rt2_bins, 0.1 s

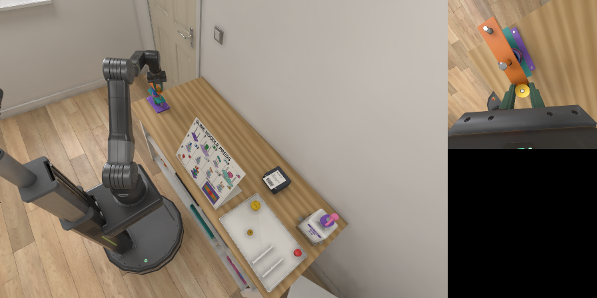R 499 495 950, 0 0 -100, 92 -39 0, 27. Base. Camera 73 -548 1928, 42 38 -83, 78 -61 11

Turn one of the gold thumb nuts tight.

0 128 128 128 128 128 128 169 128 128 128
